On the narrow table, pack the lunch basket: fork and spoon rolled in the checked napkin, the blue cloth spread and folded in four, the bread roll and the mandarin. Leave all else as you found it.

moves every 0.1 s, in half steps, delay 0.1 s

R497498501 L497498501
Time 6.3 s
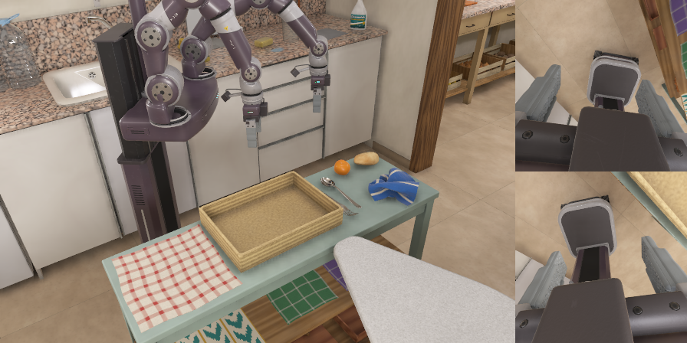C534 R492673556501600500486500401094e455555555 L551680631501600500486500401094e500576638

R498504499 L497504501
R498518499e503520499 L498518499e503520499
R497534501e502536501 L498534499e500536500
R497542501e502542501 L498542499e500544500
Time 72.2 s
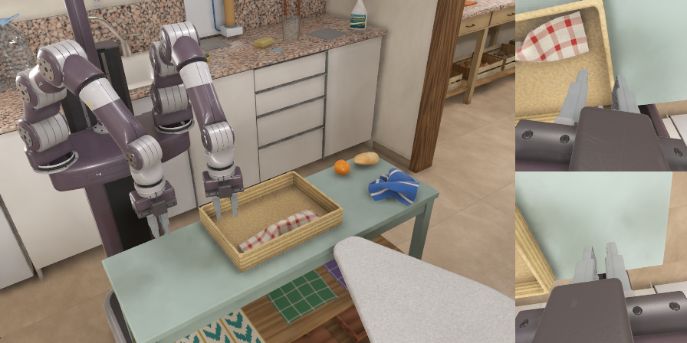C534 R433679449500600500415500448015e389578482 L472680467500600500403500477032e449579516

hold
L499498502500500500500
hold
hold
B500503500
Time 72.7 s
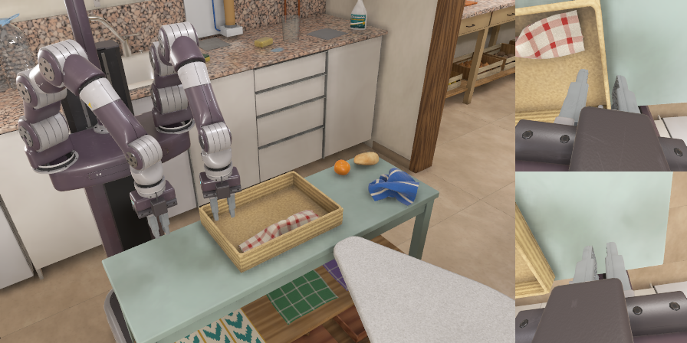C534 R433679449500600500415500448015e389578482 L471680467500600500403500475032e448579516

B500508500
B500515500
B500522500
B500528500
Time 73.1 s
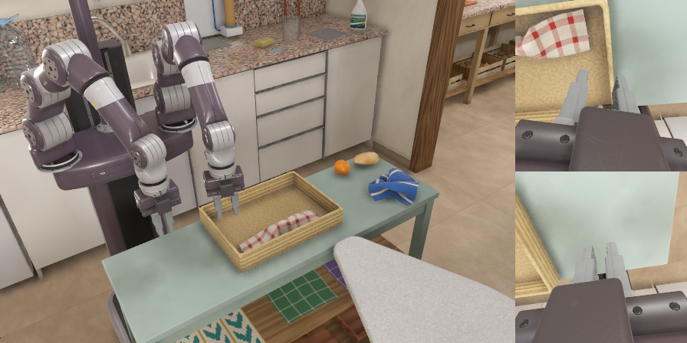C534 R438679452500600500415500448015e394578486 L476680470500600500403500475032e453579519

B500534500
B500540500
B501546500
B501551500
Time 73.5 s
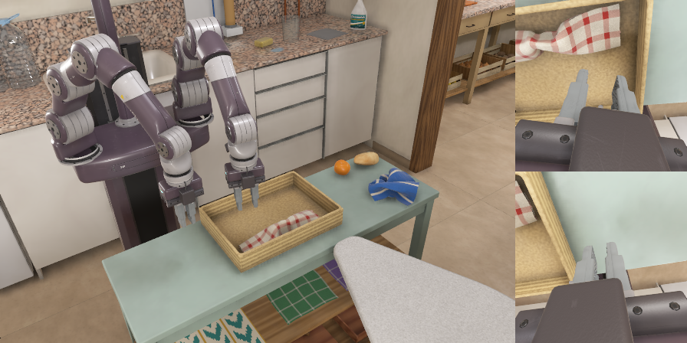C534 R450679460500600500415500448015e405578492 L488680478500600500403500475032e464579526

B500555500
B500559500
L498498504 B500562500
B500565500
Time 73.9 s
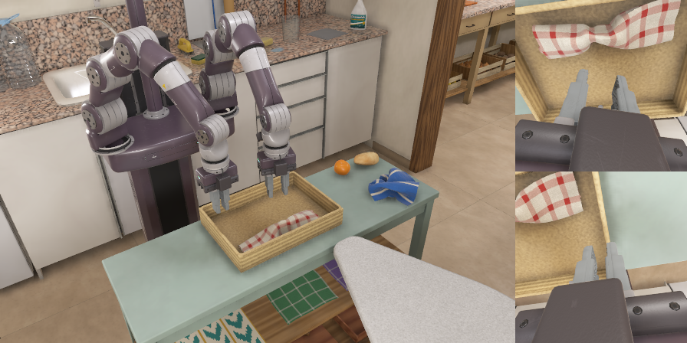C534 R472679474500600500415500448015e425578505 L510680491500600500403500475032e484579538

B500568500
B501570499
B501570499
B500571500
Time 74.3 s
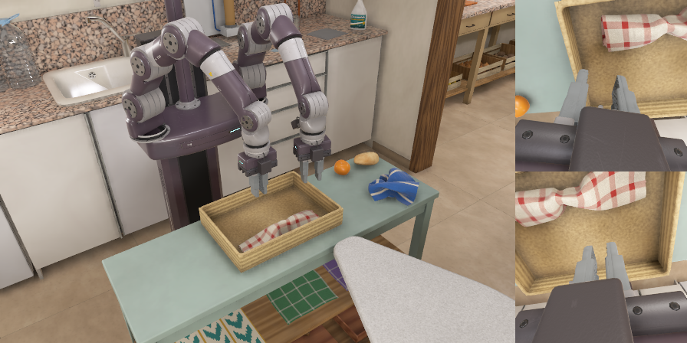C534 R501679492500600500414500448015e457578525 L539680509500600500403500475032e516579558

B500571500
B500570500
B500568500
B501566500
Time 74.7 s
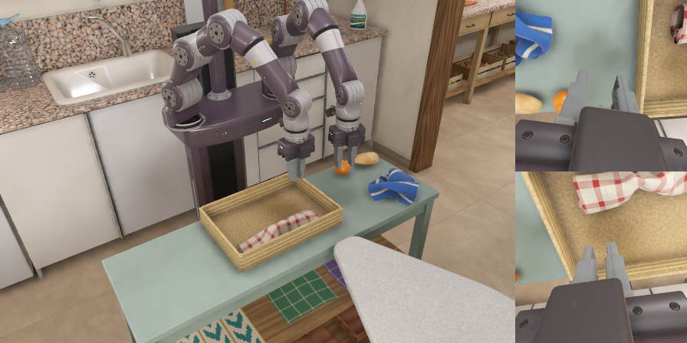C534 R525679507500600500415500448015e477578538 L562680524500600500403500475032e536579571

B501563500
B500560500
B500556500
B500551500
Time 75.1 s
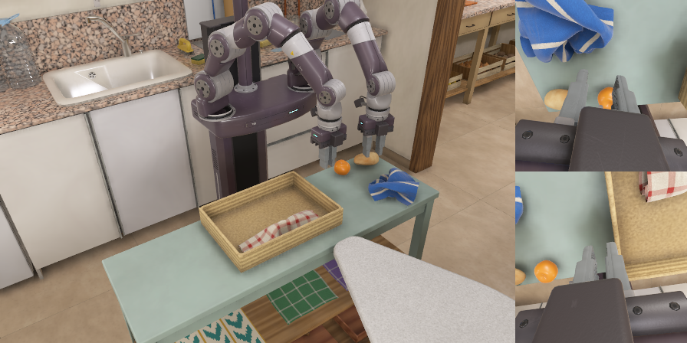C534 R551679523500600500414499448015e506578556 L588680541500600500403500475032e566579590

B500547500
B500542500
B501536500
B501529500
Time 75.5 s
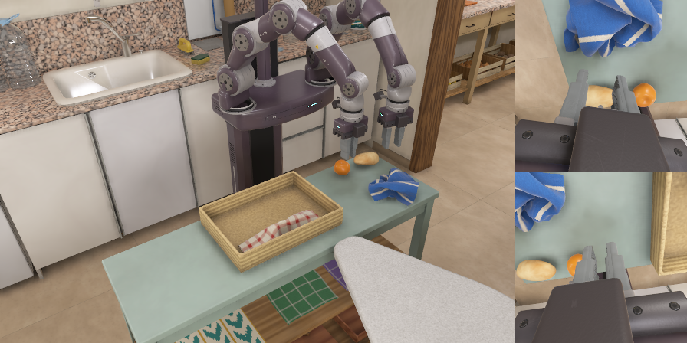C534 R565679533500600500414499448015e519578564 L603680550500600500403500475032e578579598

B500523500
B500516500
B500510500
hold
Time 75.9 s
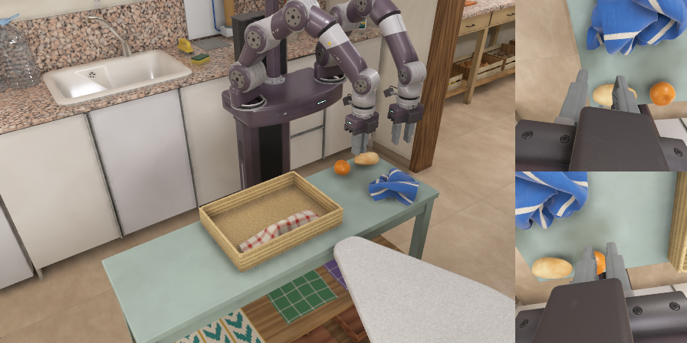C534 R573679537500600500414499448015e528578570 L611680554500600500403500475032e587579603

hold
L497500501500500500494
L501512503500494500500
L506528505500488500500
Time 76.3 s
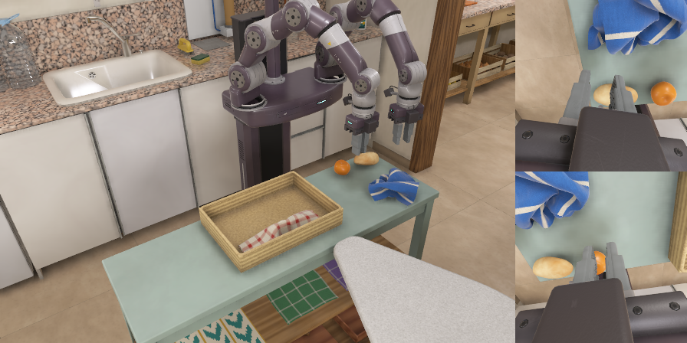C534 R573679537500600500414500448015e529578570 L611680555500600500403500474026e588579604

L512548508500480500500
L515568510500472500500
L514576507499472497500
L510574507499474497500
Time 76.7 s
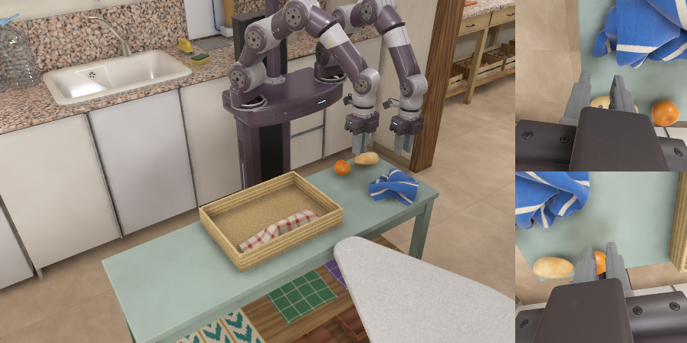C534 R573679537500600500415500448015e529578570 L614693556499600500409500458026e592585600

L504556505498482499500
L502536501498490499500
L499516502
L499502502500498500500
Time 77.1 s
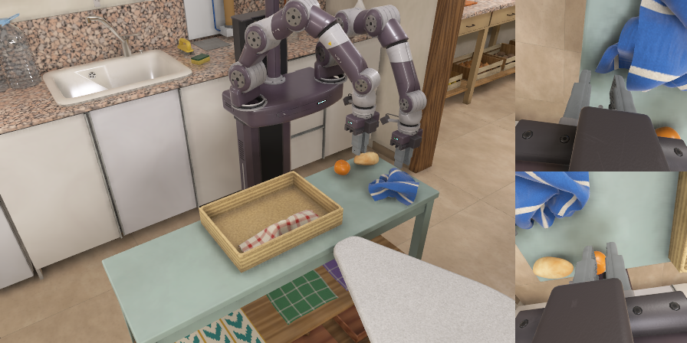C534 R573679537500600500414500448015e529578570 L615704556500600500415500448026e595593596

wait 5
L499498502
hold
hold
L501510498498500499503
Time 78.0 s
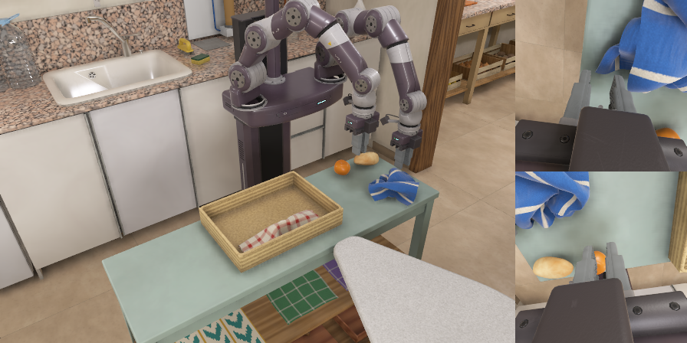C534 R573679537500600500414500448015e529578570 L615704557500600500415500447026e595593596

L502522496
L502532496
L502538496
L502532496
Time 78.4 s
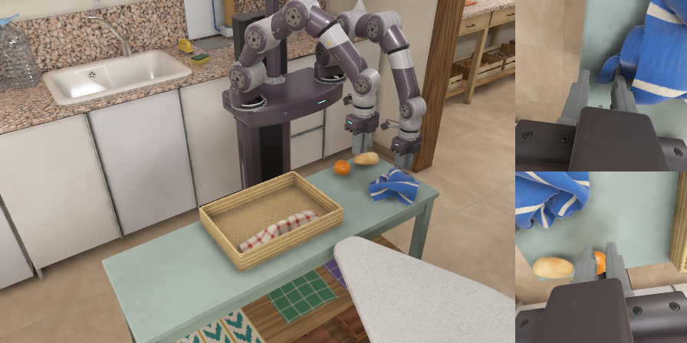C534 R573679537500600500414500448015e529578570 L616710555500600500415500447029e596597594

L498520499
hold
L498504504
L499504502
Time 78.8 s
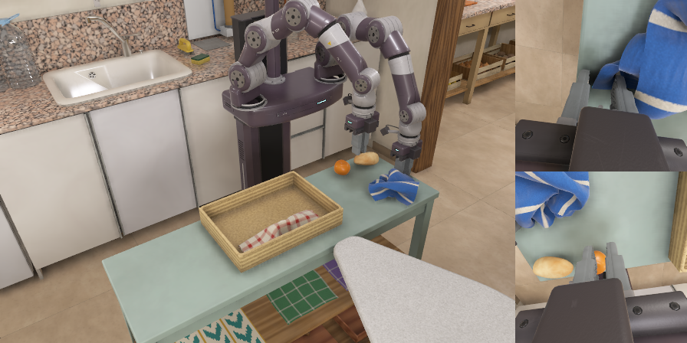C534 R573679538500600500414500448015e529578570 L616714555500600499415500447029e597601592

hold
hold
L496504500501500498471
L494504499
L493504501
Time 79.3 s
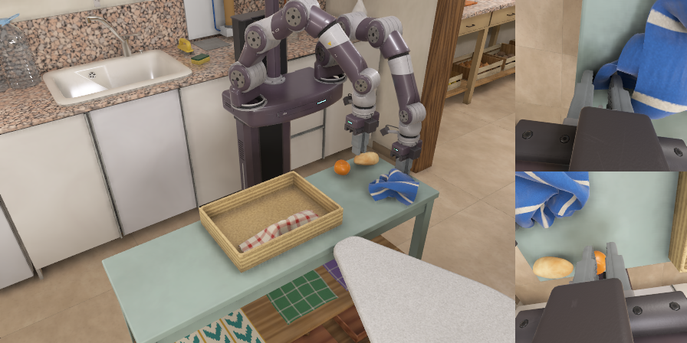C534 R573679537500600500414500448015e529578570 L616713554500600499415500447004e597601592

L493504501
L493506501
hold
hold
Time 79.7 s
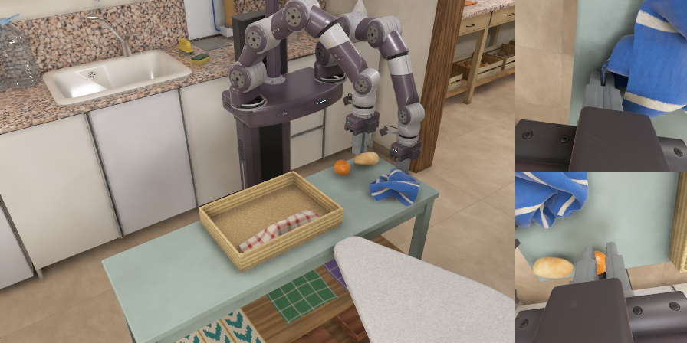C534 R573679538500600500414500448015e529578570 L615713554501600499415500447003e596601592

L499492506502500501500
L499476511
L503452515502500501500
L505428521
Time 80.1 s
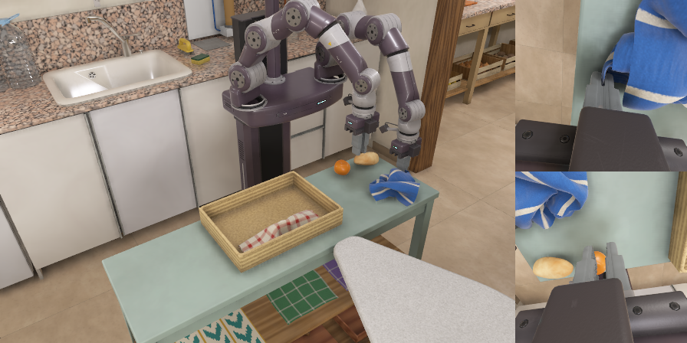C534 R573679537500600500414500448015e529578570 L615710555500600500415500447002e596599593

L507414522500500500500
L508412524498500499500
L509412525497500496500
L508410524496500495500
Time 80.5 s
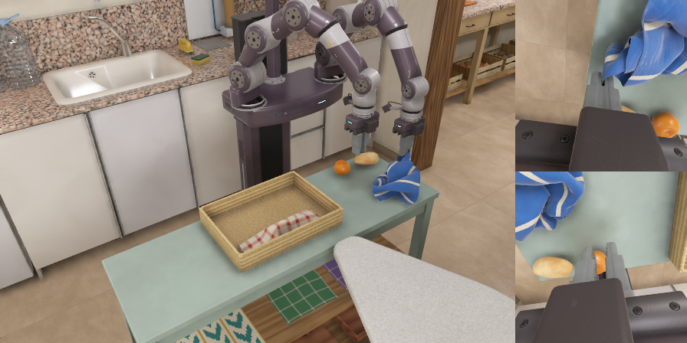C534 R573679537500600500414500448015e529578570 L617692560501600498415500447002e594586601

L507410526495500497500
L509412527495500497500
L509412527497500496500
L508412524497500496500
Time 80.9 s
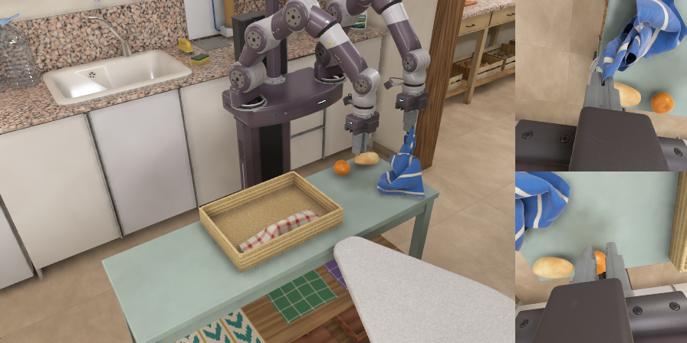C534 R573679537500600500414500448015e529578570 L620670566504600493415500448002e588570616

L508416524496500495500
L507420522
L505440516496500498500
L503460511
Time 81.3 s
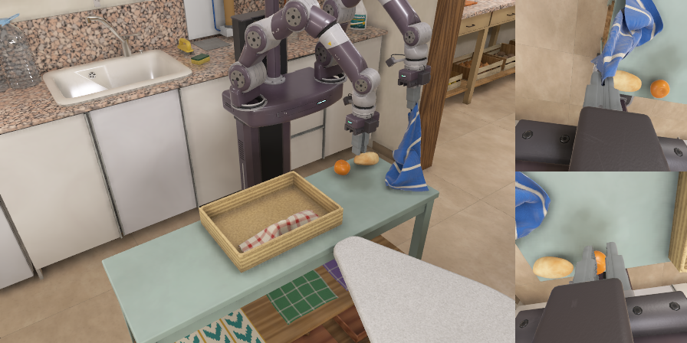C534 R573679537500600500414500448015e529578570 L622654570507599490415500448002e584563626

L501480507
hold
hold
hold
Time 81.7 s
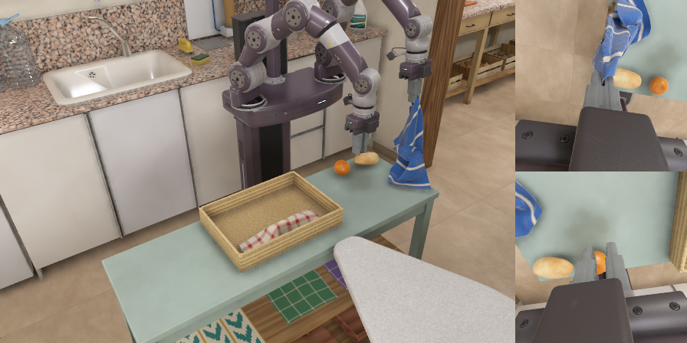C534 R573679537500600500414500448015e529578570 L622652571507599490415500447002e583563627

hold
hold
hold
hold
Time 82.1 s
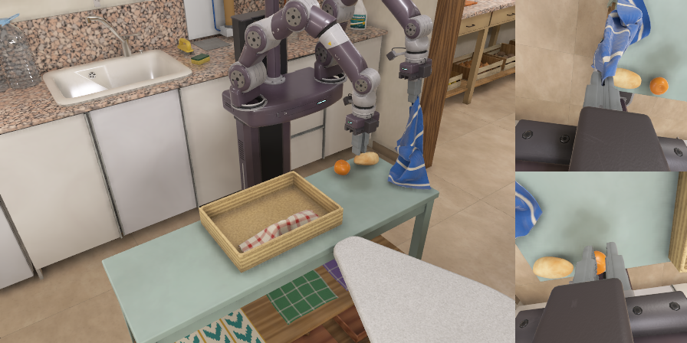C534 R573679537500600500414500448015e529578570 L622652571507599490415500447002e583563627

hold
R497498501500498500525 L497496501498498499500
R496500500502490496500 L495490497496494498500
R492502498502480492500 L489482494494486499500
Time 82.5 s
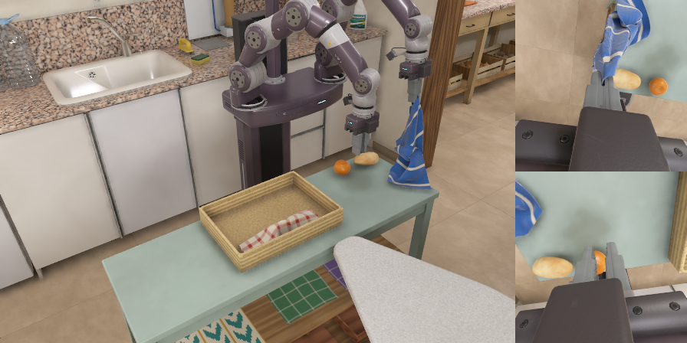C534 R573679537500600500415500447029e529578570 L622652571507599489416500446002e583562628

R487506495502464488500 L483472489488476501500
R482510495504448484500 L477462484482466500500
R480510494504440479500 L476456481479460501500
R481512493504438479500 L474456480479456501500
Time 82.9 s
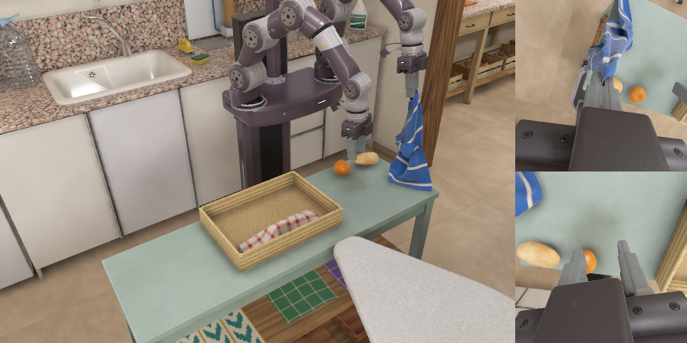C534 R570681536510599504437509423040e526577569 L618645568511598481429494430002e579560631

R483514494500438478500 L475460478479452505500
R487516495498438474500 L473466477480448512500
R491518495495440470500 L473472479480444517500
R491520495491440469500 L473476477479442518500
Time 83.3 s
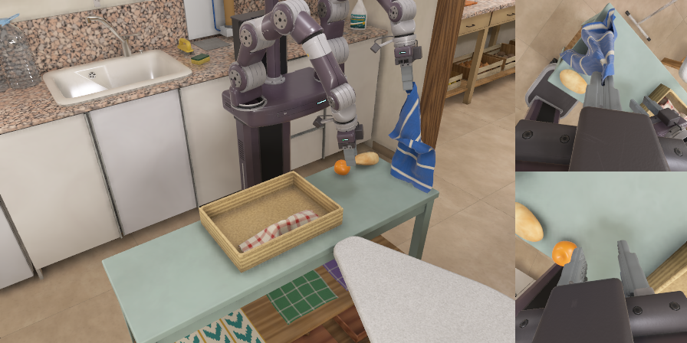C534 R567685534526596512487516402040e520579563 L612636562514594470466476409002e574558637

R490520497490440468500 L473478477478440520500
R492520498491442469500 L473480477480440521500
R491518500491444470500 L475480478480442521500
R491518500491448473500 L479480480481446519500
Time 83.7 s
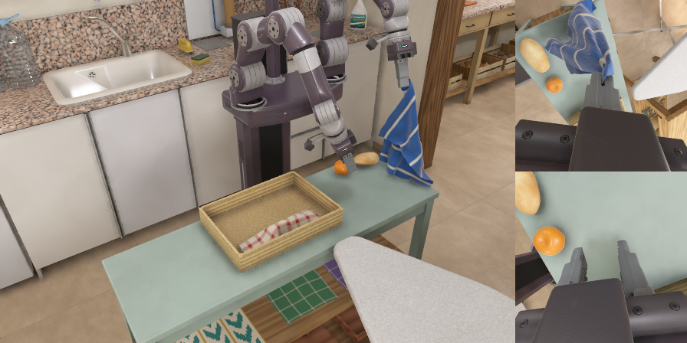C534 R565690534540589521533508406040e517585558 L606632557515591462514460409002e572557639

R493512501493462478500 L482484486486460513500
R495508502496474487500 L488490492491474509500
R497502501497486494500 L495494497495486504500
hold
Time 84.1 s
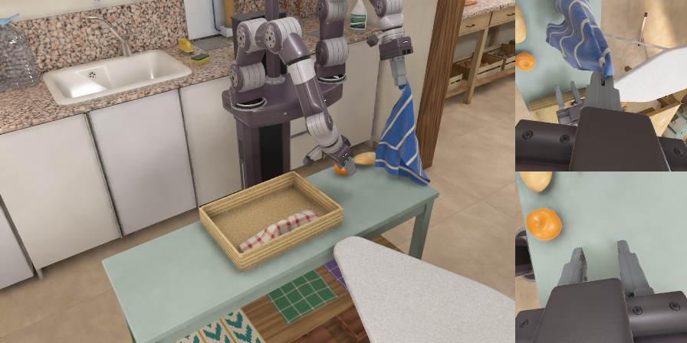C534 R564693534544585527552500415040e515589555 L604630554517590459536455418002e571557640

hold
hold
hold
hold
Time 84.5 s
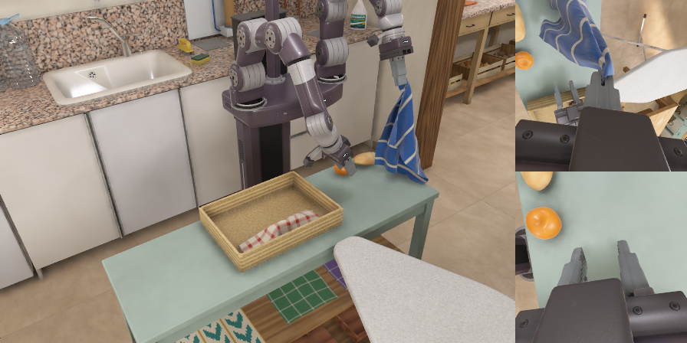C534 R564693533544585527553500415040e515589555 L604630554517590459536455418002e571557640

R501498503
L500500504
R500498504
hold
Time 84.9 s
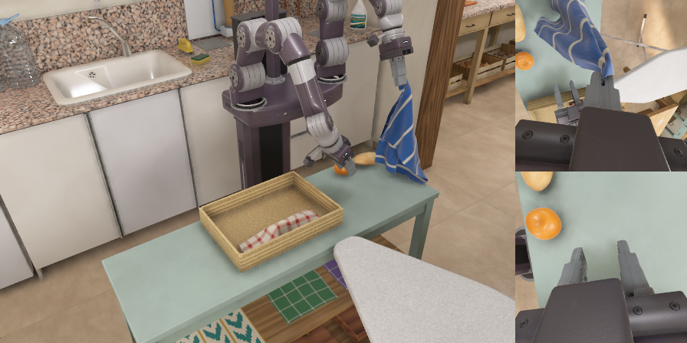C534 R564693534544585527553500415040e515589555 L604630555517590459536456418002e571557640

hold
hold
hold
hold
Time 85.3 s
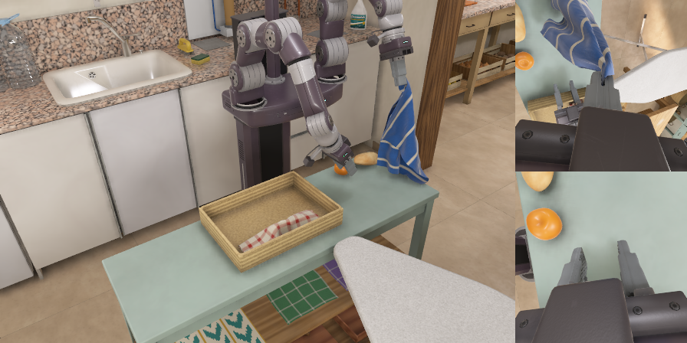C534 R564693534544585527553500415040e515589555 L604630555517590459536455418002e571557640

hold
hold
hold
hold
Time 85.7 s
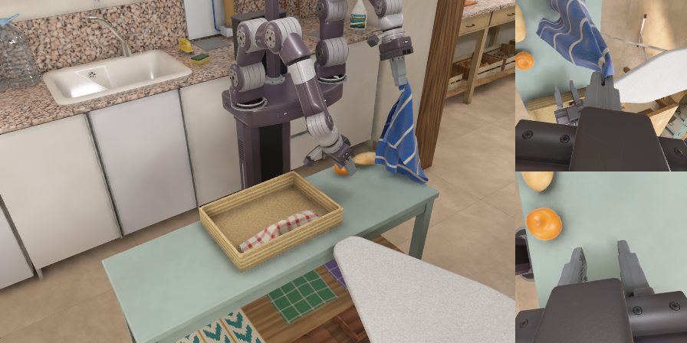C534 R564693534544585527553500415040e515589555 L604630555517590459536455418002e571557640

hold
hold
hold
hold
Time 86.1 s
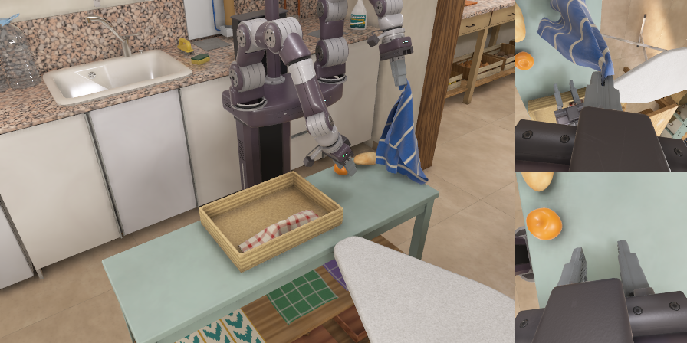C534 R564693534544585527553500415040e515589555 L604630555517590459536455418002e571557640

hold
hold
hold
hold
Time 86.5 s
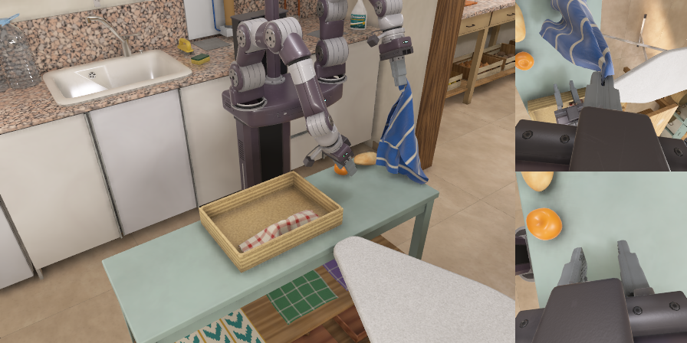C534 R564693534544585527553500415040e515589555 L604630555517590459536455418002e571557640

hold
hold
hold
hold
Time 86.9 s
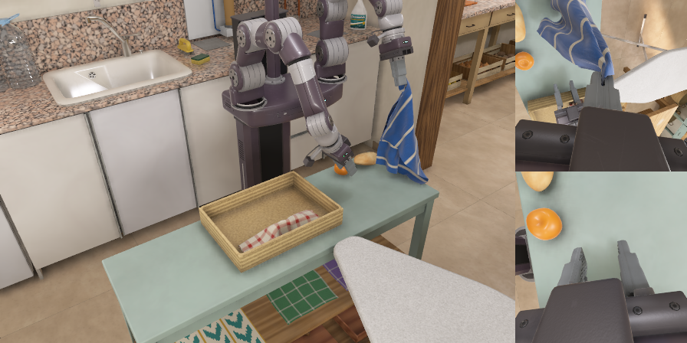C534 R564693534544585527553500415040e515589555 L604630555517590459536455418002e571557640

hold
hold
hold
hold
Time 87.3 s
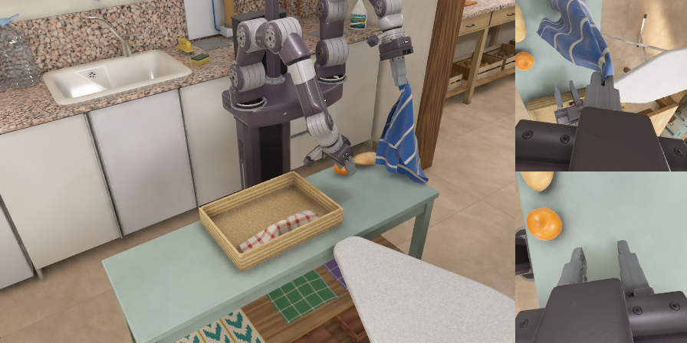C534 R564693534544585527553500415040e515589555 L604630555517590459536455418002e571557640

hold
hold
R501498503501500498490
R511498513502502496500
R523498525504506493500
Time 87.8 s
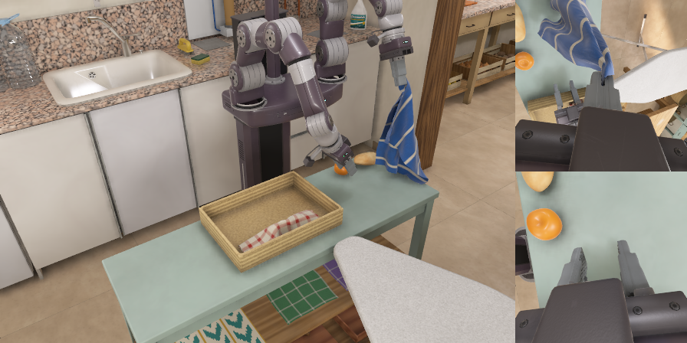C534 R565693534545585528553500415030e516589555 L604630555517590459536455418002e571557640

R541496546506508488500
R556496565511510483500
R564498572512512481500
R568504569509514482500
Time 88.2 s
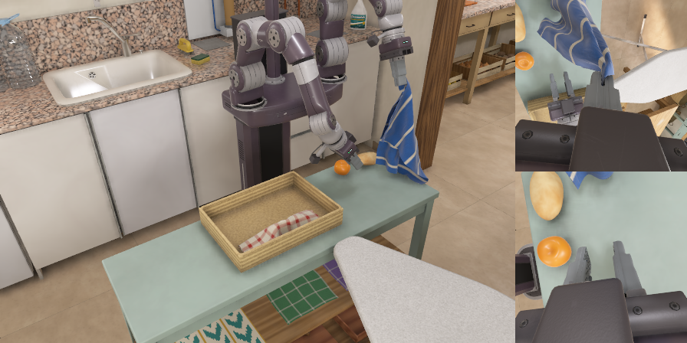C534 R575692545555578529547500412030e520590561 L604630555517590459536456418002e571557640

R564510560506514483500
R558518553506512488500
R551522540505508491500
R542526528501504494500
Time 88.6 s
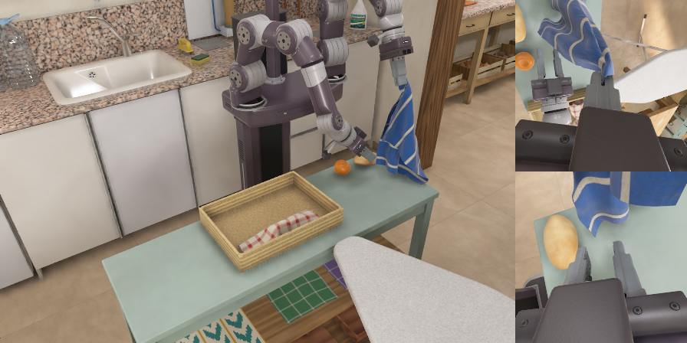C534 R588695557564572527539500408030e524594566 L604630555517590459536455418002e571557640

R534528517500502496500
R529528513
R520522510
R512512508
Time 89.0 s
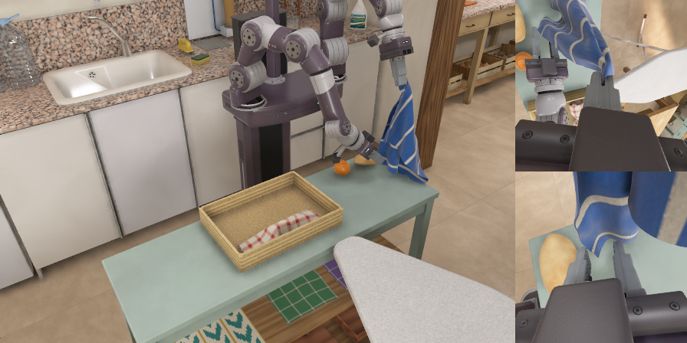C534 R596702561567570527537500407030e530601567 L604630555517590459536455418002e571557640

R504504505
hold
hold
L497498501
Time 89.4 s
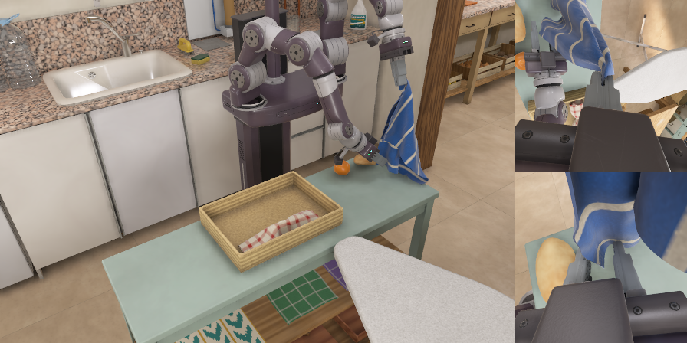C534 R598704562567569527537500407030e531603568 L604630555517590459536455418002e571557640

hold
hold
hold
hold
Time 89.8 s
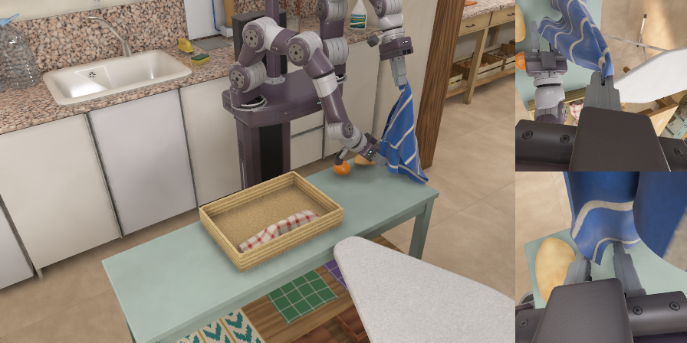C534 R598704562567569527537500407030e531603568 L604630555517590459536455418002e571557640

hold
hold
R501500503500500500470
R503502504
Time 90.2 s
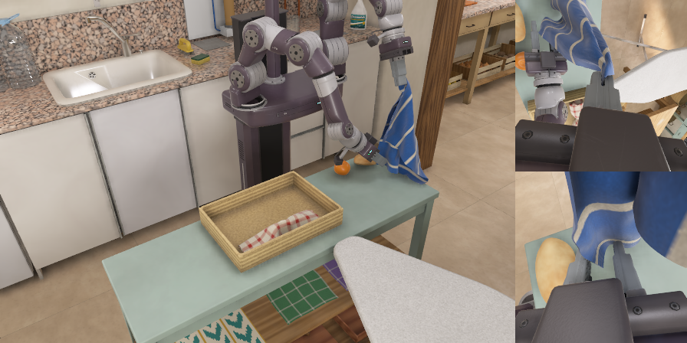C534 R598704562567569527537500407030e531603568 L604630555517590459536455418002e571557640

hold
hold
hold
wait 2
R489492490499498506500 L499500502501504498500
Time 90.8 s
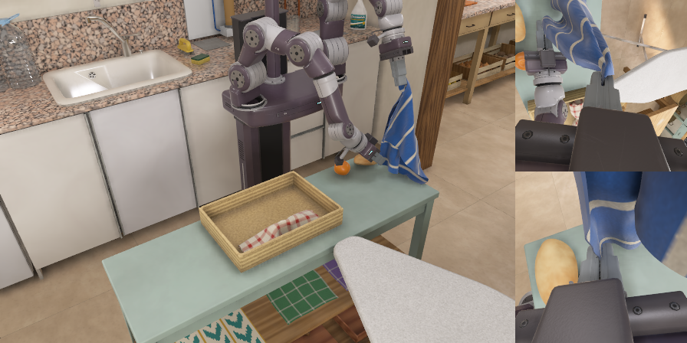C534 R599704562567569527537500407006e532603568 L604630555517590459536455418002e571557640

R476484476497496514500 L502504501503512495500
R461474462494492524500 L505508498506522492500
R448464448490488533500 L506512497508530488500
R440456437487488538500 L508514497509534487500
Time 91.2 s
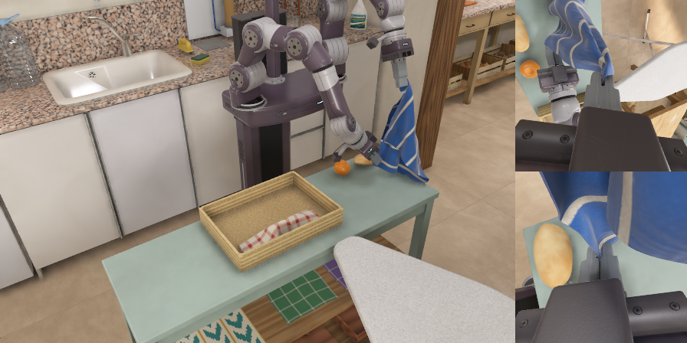C534 R591698554553581527542502409006e530595564 L606632554516590460520458412002e572558638

R437452434483488541500 L511516497510538485500
R437446434479488541500 L513518496513542484500
R440440433476490542500 L516516495512544481500
R440436433474492541500 L517516493512546481500
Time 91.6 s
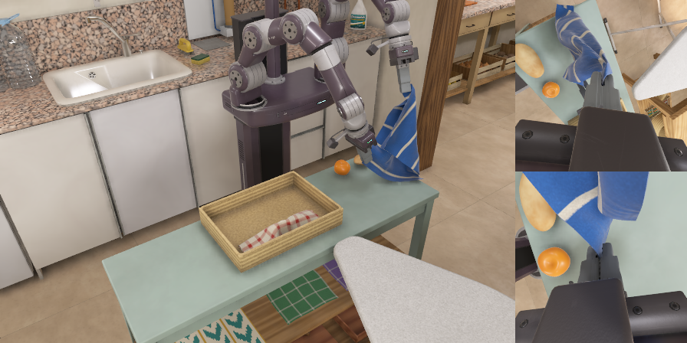C534 R578687539526595517548503413006e527583564 L609636553515592464486465407002e574559633

R442432434471494539500 L517516493511546483500
R448428435465496534500 L519518494509544482500
R455422439460500524500 L522518493509546482500
R460414446454504515500 L522516493509546482500
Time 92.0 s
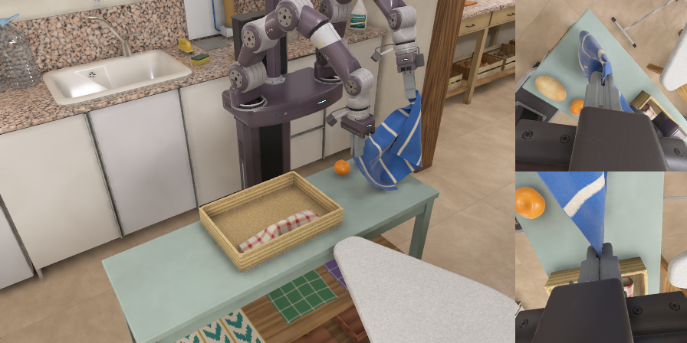C534 R567671524503600493551493414006e523575568 L614640550515593466450477416002e577561628

R466408449449506507500 L522516496509546482500
R471408451448506505500 L522514496509544482500
R476412456453506503500 L521514495508540484500
R483432467463504501500 L516510495506530488500
